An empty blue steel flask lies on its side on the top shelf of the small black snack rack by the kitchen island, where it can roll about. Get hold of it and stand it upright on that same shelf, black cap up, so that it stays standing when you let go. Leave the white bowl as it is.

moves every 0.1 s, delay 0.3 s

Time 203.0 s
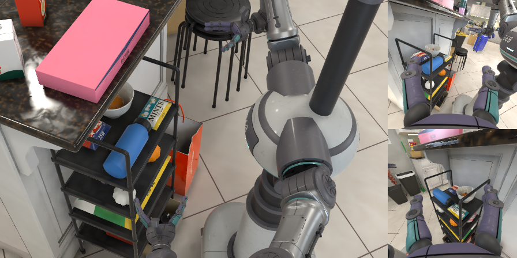C553 R526722495411507455455500589083t500450596i508549597m492549597e552667500 L495725368494507600599489507084t500550596i508451597m492451597e543692316

hold
L504501505497500501500
L509503512493501503500
L514505520490501505500
L515507527486501507500
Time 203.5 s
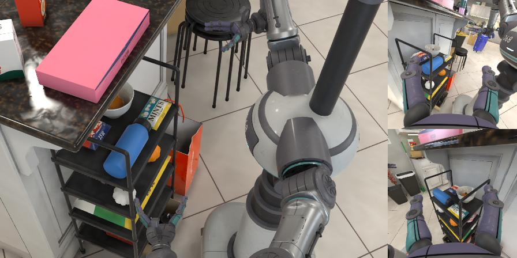C553 R526722495411507455455500589083t500450596i508549597m492549597e552667500 L495725369494507600599489507084t500550596i508451597m492451597e543692316

L513509533484501507500
L509510536483502508500
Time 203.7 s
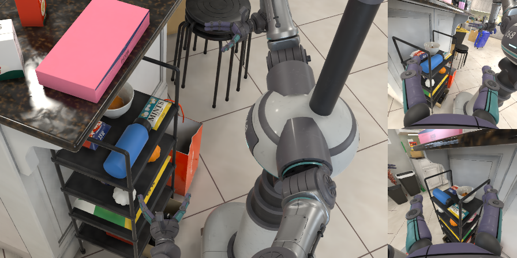C553 R526722495411507455455500589083t500450596i508549597m492549597e552667500 L497726372495513599599492506084t500550596i508451597m492451597e544690316

L505512537482502508500
L501513537482501508500
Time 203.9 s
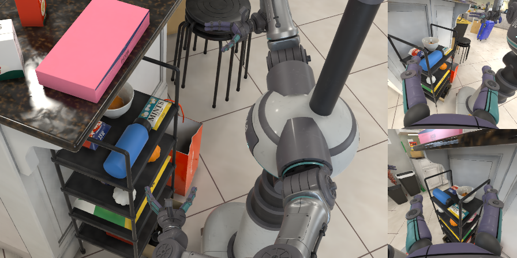C553 R526722495411507455455500589083t500450596i508549597m492549597e552667500 L501728378494524597600498506084t500550596i508451597m492451597e545688316

L497514538483501508500
L494514538483502508500
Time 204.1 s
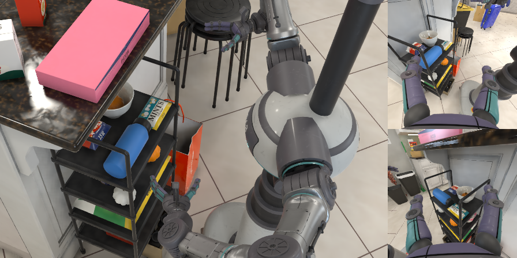C553 R526722495411507455455500589083t500450596i508549597m492549597e552667500 L502730386494536593600505505084t500550596i508451597m492451597e543685318

L491515538483502508500
L489516538483501508500
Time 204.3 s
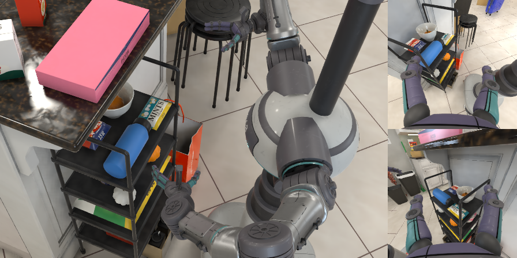C553 R526722495411507455455500589083t500450596i508549597m492549597e552667500 L502733394492547588599511503084t500550596i508451597m492451597e539681323

L486517538483501508500
L485517537483501507500
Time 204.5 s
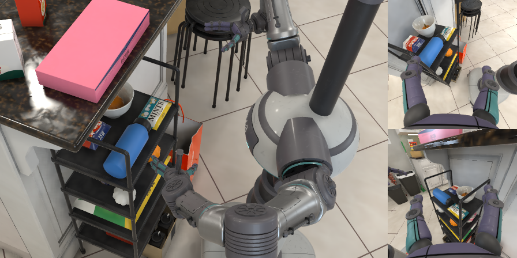C553 R526722495411507455455500589083t500450596i508549597m492549597e552667500 L501737402490558581598517499084t500550596i508451597m492451597e533678330

L483518535483501508500
L482518533483502508500
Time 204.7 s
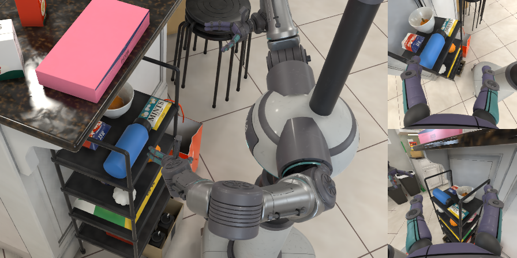C553 R526722495411507455455500589083t500450596i508549597m492549597e552667500 L498741410487567573597523496084t500550596i508451597m492451597e526676340

L481519531483502508500
L481519529483501508500
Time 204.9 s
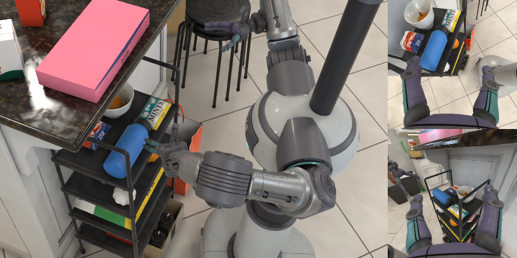C553 R526722495411507455455500589083t500450596i508549597m492549597e552667500 L495744418484575564596527492084t500550596i508451597m492451597e522674353

L484516523486501507500
L490511515490501505500
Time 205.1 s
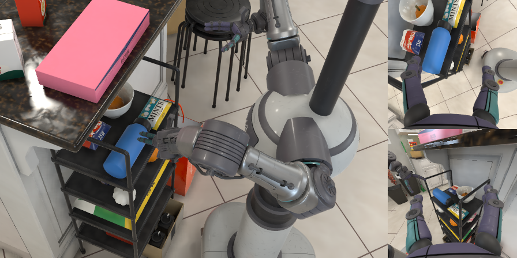C553 R526722495411507455455500589083t500450596i508549597m492549597e552667500 L490749425480581555594532487084t500550596i508451597m492451597e520672367

L494509509492501503500e504509522
L494508507493501502500e498510509
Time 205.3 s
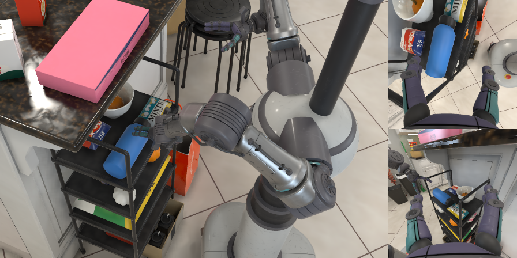C553 R526722495411507455455500589083t500450596i508549597m492549597e552667500 L486753431476586545592535482084t500550596i508451597m492451597e522673383

L494507508494501502500e493512502
L494508508494501503500e491514499
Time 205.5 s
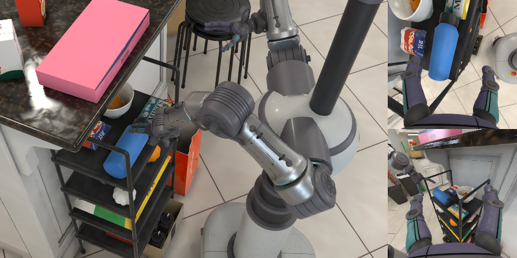C553 R526722495411507455455500589083t500450596i508549597m492549597e552667500 L484755433473588539591537479084t500550596i508451597m492451597e524675392

L492510509492501504500e488519498
L489512510489501505500e488524501
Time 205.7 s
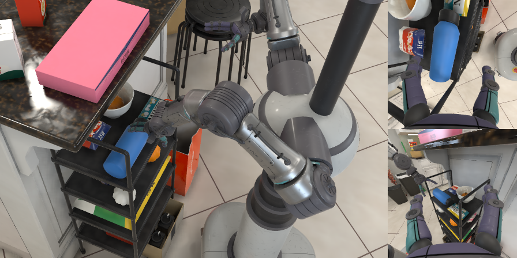C553 R526722495411507455455500589083t500450596i508549597m492549597e552667500 L483757435473590535590537476084t500550596i508451597m492451597e524678394

L487513509489500507500e489527504
L489512506489500506500e492525503
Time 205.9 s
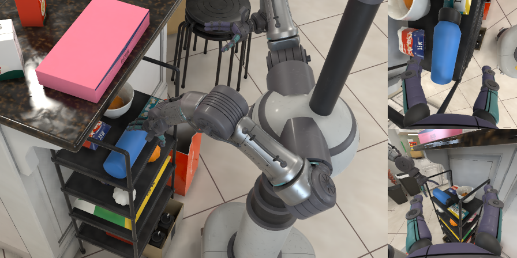C553 R526722495411507455455500589083t500450596i508549597m492549597e552667500 L482759437471591531589538473084t500550596i508451597m492451597e522680394

L492510504491501505500e494522502
L496505502
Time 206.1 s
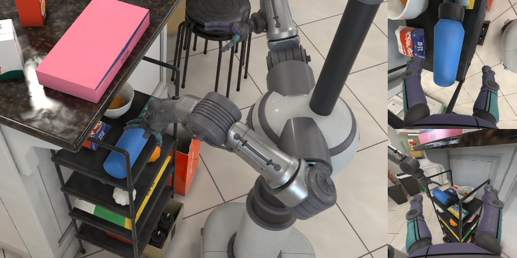C553 R526722495411507455455500589083t500450596i508549597m492549597e552667500 L479762439467592523587539470084t500550596i508451597m492451597e520686394

hold
hold
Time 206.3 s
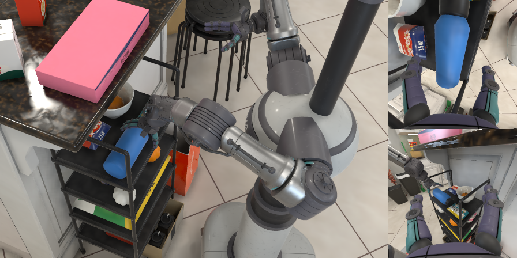C553 R526722495411507455455500589083t500450596i508549597m492549597e552667500 L477764440464592516585540467084t500550596i508451597m492451597e518691395

hold
L497507502t500497500i500503500m500503500
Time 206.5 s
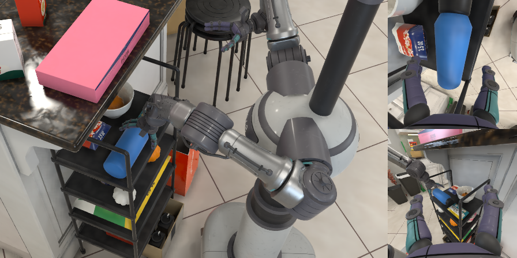C553 R526722495411507455455500589083t500450596i508549597m492549597e552667500 L476765440462591515585541465084t500550596i508451597m492451597e517694395

L493515504t500495502i500504502m500504502e495522500
L491521505500499500500t500480504i500515504m500515504e494532500
L490523505t500498500i500501500m500501500e495538501
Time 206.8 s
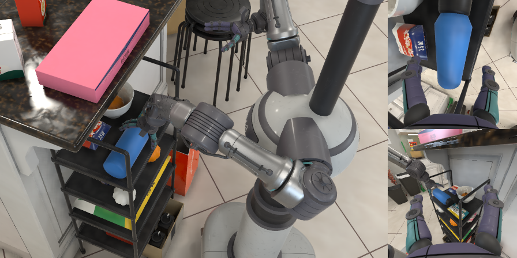C553 R526722495411507455455500589083t500450596i508549597m492549597e552667500 L476765440462591515585541465084t500550596i508451597m492451597e517694395

L491522505t500488502i500509502m500509502e500536501
L491519504t500508497i500494497m500494497e503535501
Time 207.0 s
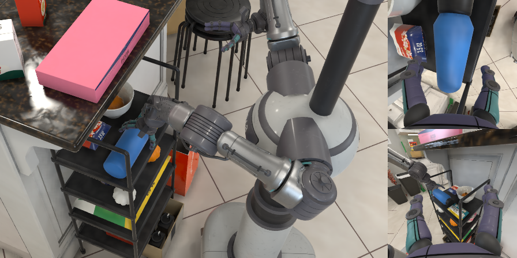C553 R526722495411507455455500589083t500450596i508549597m492549597e552667500 L475768441462591515584540465084t500547597i508453597m492453597e516699395

L493515504500500501500t500504498i500498498m500498498e505530503
L495511501t500508497i500498497m500498497e504523502
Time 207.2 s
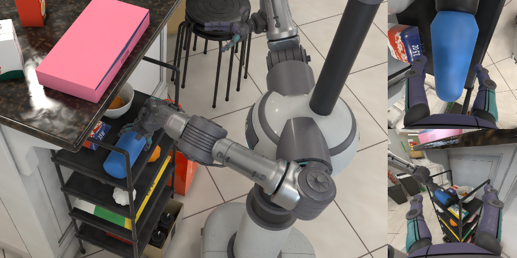C553 R526722495411507455455500589083t500450596i508549597m492549597e552667500 L473773442462591514585540466067t500538599i508460599m492460599e515706395

L497507500i500502499m500502499e503514501
Li500503499m500503499e501508501
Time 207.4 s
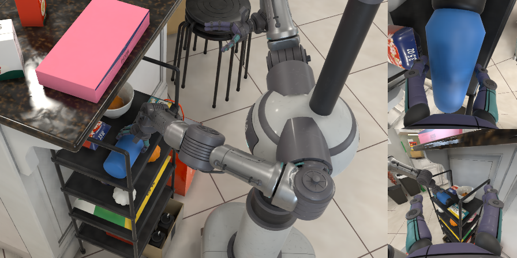C553 R526722495411507455455500589083t500450596i508549597m492549597e552667500 L471777443462591515585541466067t500538599i508460599m492460599e516714396

L500501500500500500500i500505500m500505500
Li500505500m500505500
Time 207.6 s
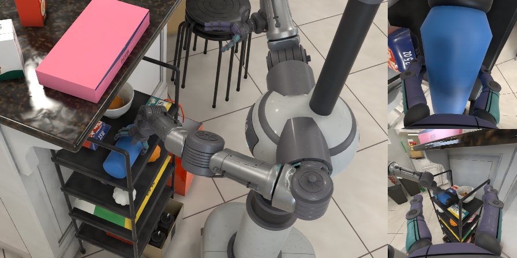C553 R526722495411507455455500589083t500450596i508549597m492549597e552667500 L470780444462591514585541466075t500543597i508458597m492458597e517719396

Li500505500m500505500
L500500500i500505500m500505500
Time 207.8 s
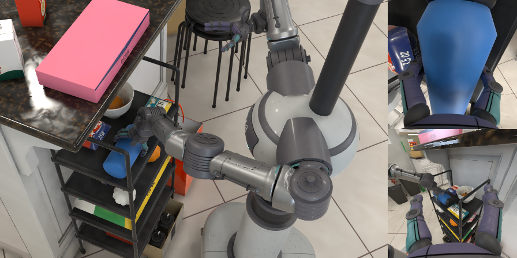C553 R526722495411507455455500589083t500450596i508549597m492549597e552667500 L469781443462591514585541466075t500546596i508459597m492459597e517721396

Li500505500m500505500
Li500505500m500505500
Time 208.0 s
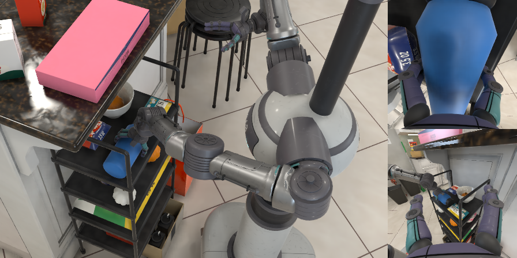C553 R526722495411507455455500589083t500450596i508549597m492549597e552667500 L469781443462591514585541466073t500546596i508462597m492462597e517721396

Li500505500m500505500
Li500505500m500505500
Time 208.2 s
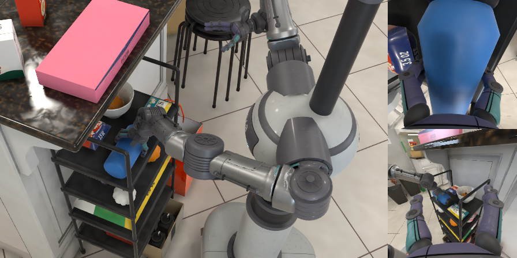C553 R526722495411507455455500589083t500450596i508549597m492549597e552667500 L469781443461591514585541466070t500546596i508465597m492465597e517721396

L500499500t500496501i500502500m500502500
L501494500502500500500t500476501i500513499m500513499
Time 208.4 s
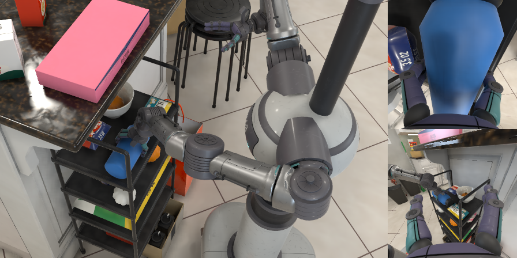C553 R526722495411507455455500589083t500450596i508549597m492549597e552667500 L469781443461591514585541466068t500546596i508467597m492467597e517721396

L502489501504500500500t500459496i500525495m500525495
L503484501508500500500t500452489i500534490m500534490
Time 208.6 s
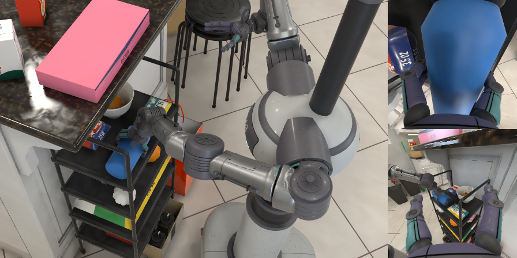C553 R526722495411507455455500589083t500450596i508549597m492549597e552667500 L469781443462591514585541466067t500547596i508469597m492469597e517721396

L503482502512500500500t500455489i500535489m500535489
L503482503516499500500t500456489e489488476
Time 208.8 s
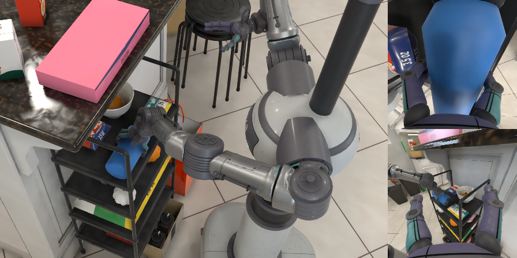C553 R526722495411507455455500589083t500450596i508549597m492549597e552667500 L470780444462591515585541466064t500544596i508469597m492469597e516720395

L502483504518499500500i500536489e491493476
L502485504518499499500
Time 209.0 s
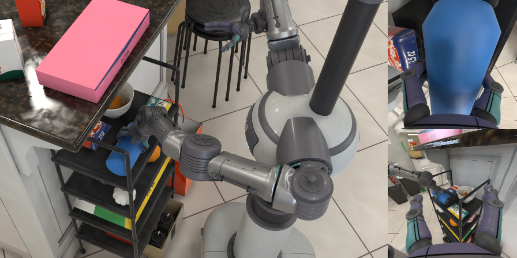C553 R526722495411507455455500589083t500450596i508549597m492549597e552667500 L470777444461590520585543468061t500541596i508469597m492469597e514717392

L502486503518498499500
L501488503518497500500
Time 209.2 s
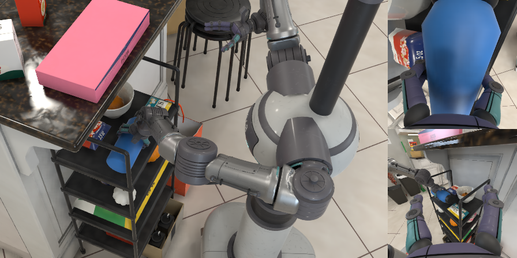C553 R526722495411507455455500589083t500450596i508549597m492549597e552667500 L471773445461587530585546474061t500540596i508469597m492469596e512714387

L501489503518497500500
L502489503518497499500
